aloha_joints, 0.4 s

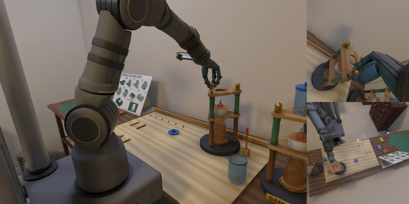R joints 44 17 56 100 -47 39 47, 557 4 316, 4 -5 -100, 97 -23 5, 9, tips 13 26 104, 18 47 105, 3 48 105. Torso joints 568. Base. Camera -95 -416 492, 60 74 -30, 76 -65 -8
[0.776, 0.302, 0.971, 1.752, -0.812, 0.681, 0.817, 0.12, 0.013, 0.026, 0.104, 0.018, 0.047, 0.105, 0.003, 0.048, 0.105, 0.568, 0.000, 0.000, 0.000]

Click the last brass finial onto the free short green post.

[0.741, 0.308, 0.936, 1.784, -0.871, 0.651, 0.877, 0.00, 0.014, 0.034, 0.101, 0.017, 0.041, 0.103, 0.004, 0.045, 0.103, 0.568, 0.000, 0.000, 0.000]
